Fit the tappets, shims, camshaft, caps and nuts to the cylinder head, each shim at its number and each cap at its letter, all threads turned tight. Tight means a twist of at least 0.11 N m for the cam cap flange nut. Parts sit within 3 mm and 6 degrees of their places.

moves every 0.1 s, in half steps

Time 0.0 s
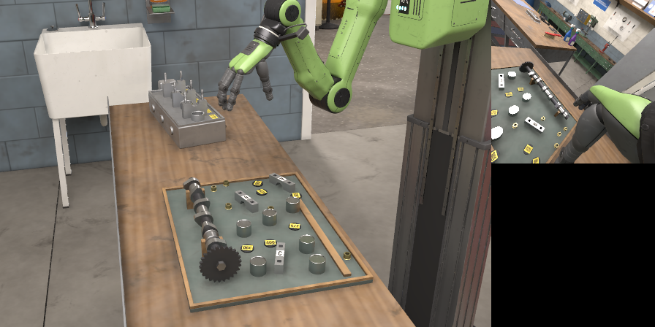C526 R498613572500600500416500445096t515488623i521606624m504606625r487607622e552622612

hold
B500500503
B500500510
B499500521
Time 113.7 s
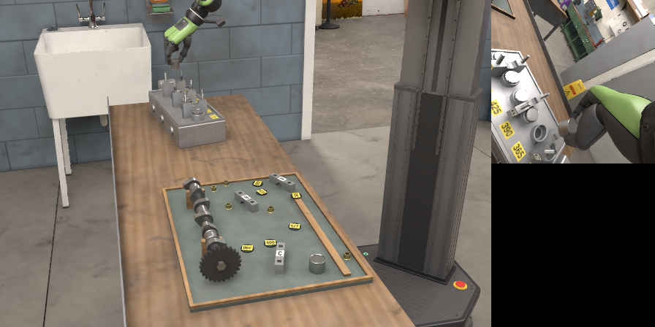C526 R440625709477593527423500436016t514526624i516568626m507545562r490543556e517527726

R500542500e500540500
R498552499e498546496
R498558499e497544492
R498554499e498544496
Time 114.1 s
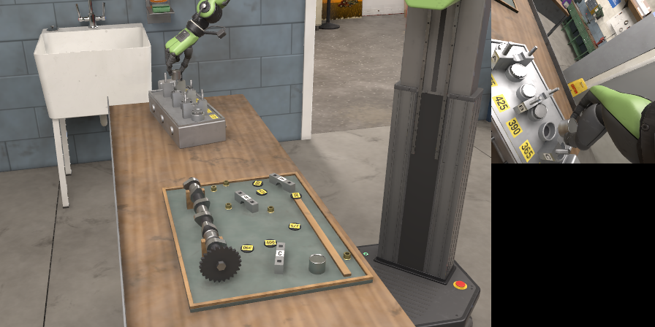C526 R440635710477593528423500436016t514526624i516568626m507545562r490543556e516536725

R497550500499498502500e500544500
R497542500e502546504
R497530500t503516496e502538507
Re502518504
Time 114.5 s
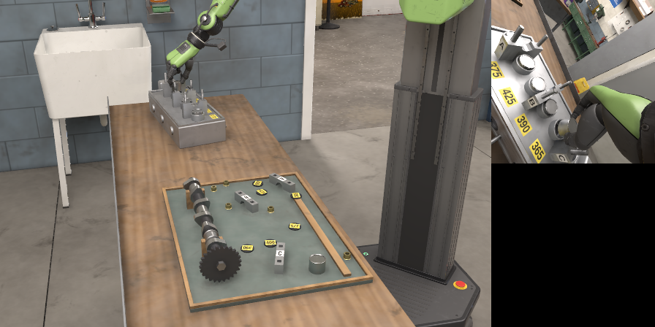C526 R440644710477593527423500436016t514526624i516568626m507545562r490543556e517545726

hold
hold
hold
R500500500
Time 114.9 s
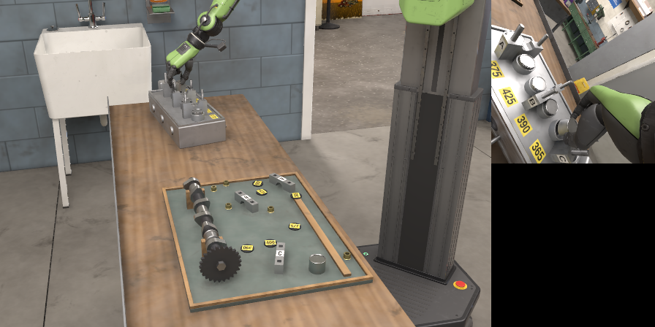C526 R440644710477593527423500436016t515526624i516568626m507545562r490543556e517546726

R500502500500502500500
R499502502500506500500
R497502500500508503500
R498502499500506503500
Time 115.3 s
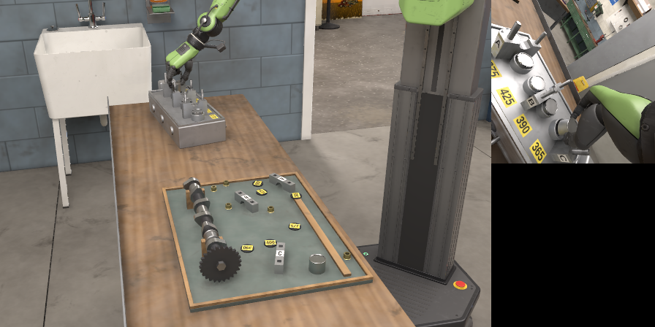C526 R439644710477593528422499438016t515526624i516568626m507545562r490543556e516546725

hold
hold
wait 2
R500500500
R500504500
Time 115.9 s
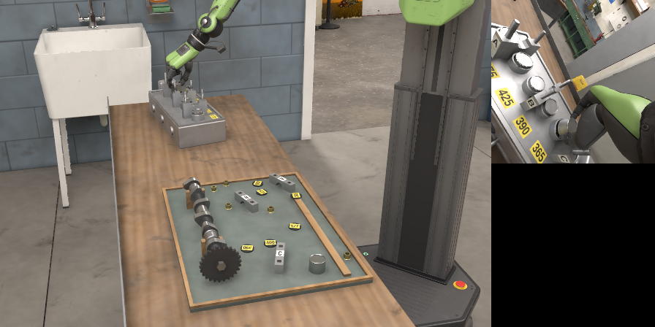C526 R439645710477593528420499439016t515526624i516568626m507545562r490543556e516546725

R500506500
R500508500
R500506500
R500500500 B500500500
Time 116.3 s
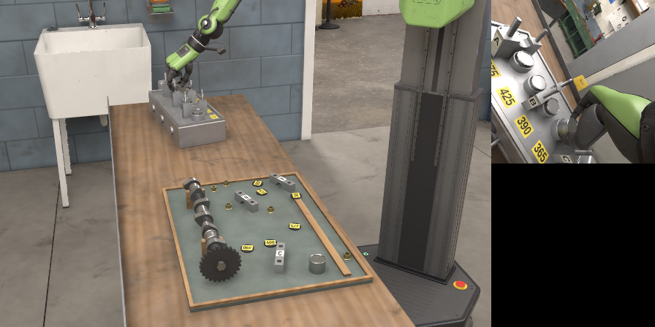C526 R439646710477593528421499439016t516525624i516567626m507545562r490543556e516547725

hold
R500498500
hold
hold
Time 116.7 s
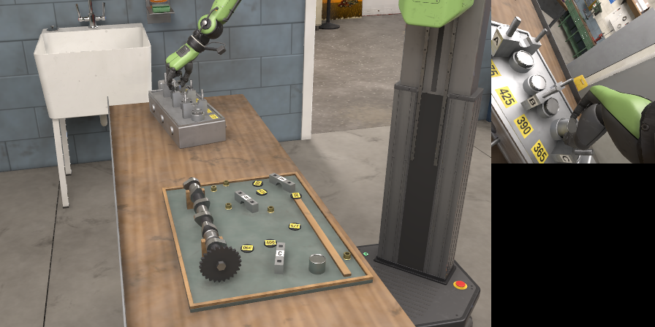C526 R439646710477593528421499439016t516525624i516567626m507545562r490543556e516547725

hold
R500498500
R500492500e500494500
R500488500e498490499
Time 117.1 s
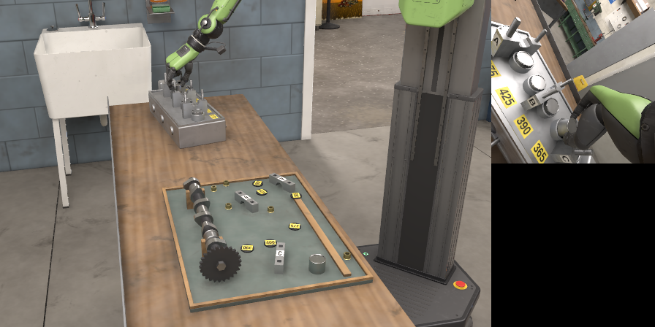C526 R439645710477593528421499439016t516525624i516567626m507545562r490543556e516546725

hold
hold
hold
hold
R500500500500502500500
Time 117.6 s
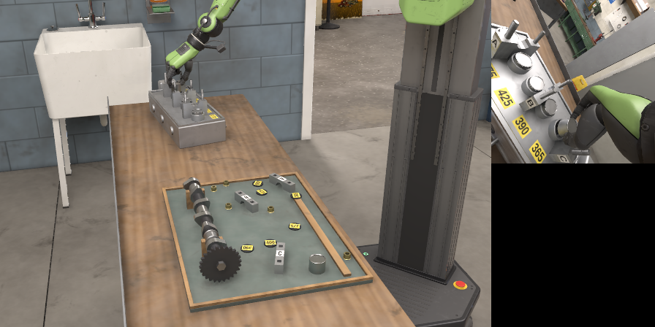C526 R439644710477593528420499439016t516525624i516567626m507545562r490543556e516545725

R501502498500504500500
R501502498500504500500
hold
hold
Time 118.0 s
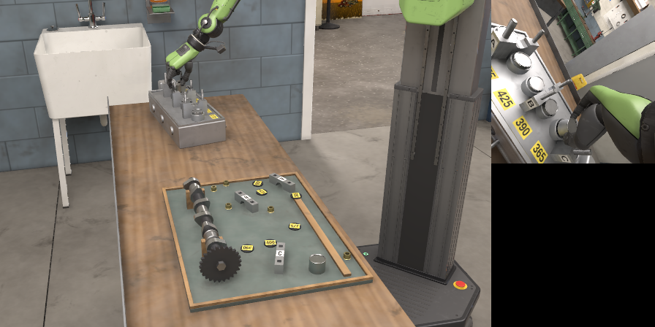C526 R439645710478593529419499441016t516525624i516567626m507545562r490543556e516545724

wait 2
R498500499
R498504499
R500506500
R502508501
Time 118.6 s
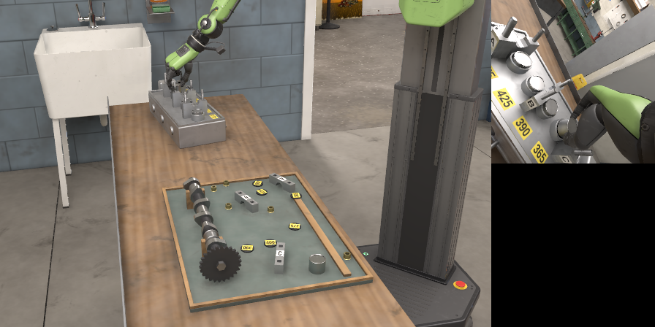C526 R439645710478593529419499441016t516525624i516567626m507545562r490543556e516546723

R501508498
R500510500
R497496500e500496500
hold
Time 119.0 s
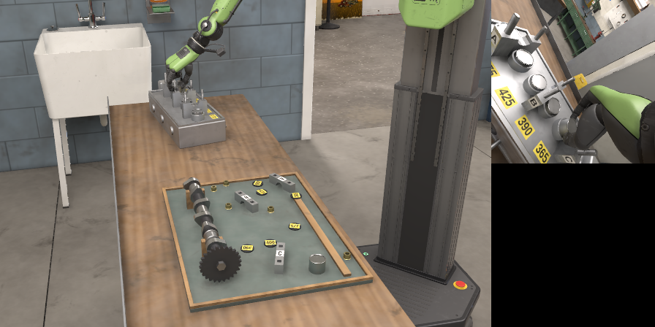C526 R439647710478593529419499441016t516525624i516567626m507545562r490543556e516547723

R501492498
hold
hold
R500498500
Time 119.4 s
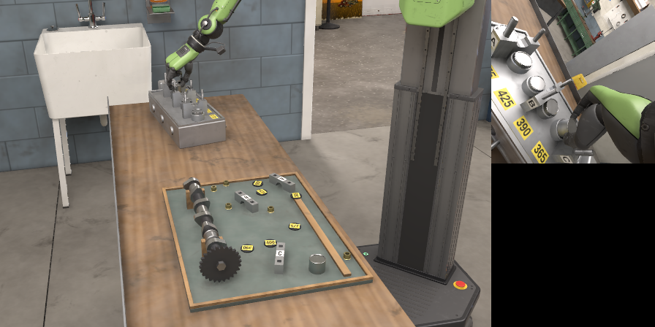C526 R439646710478593529419499441016t515525624i516567626m507545562r490543556e516546723

R500492500
R500488500
hold
hold
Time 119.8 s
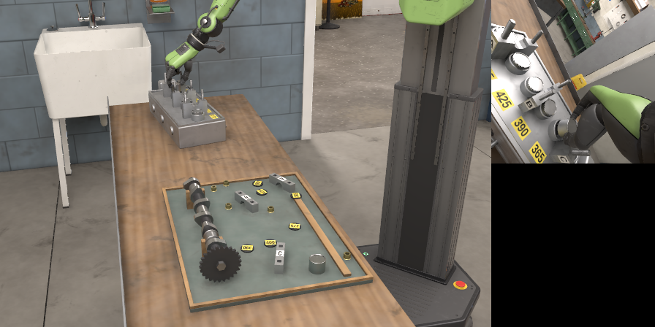C526 R439644710478593529419499441016t516525624i516567626m507545562r490543556e516545723

hold
hold
R500500500500502500500
R501502498
hold
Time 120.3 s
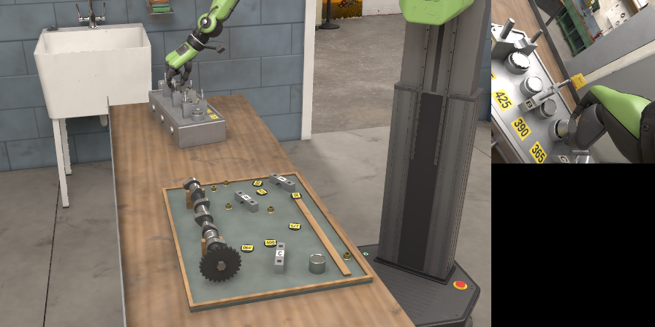C526 R439644710478593529419499442016t516525624i516567626m507545562r490543556e516545723

hold
hold
hold
R500502500
hold
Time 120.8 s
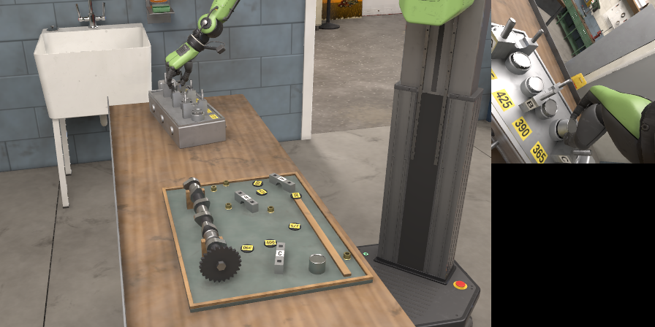C526 R439645710478593529419499442016t516525624i516567626m507545562r490543556e516545723

R500504500
R500506500
R500508500
R500508500
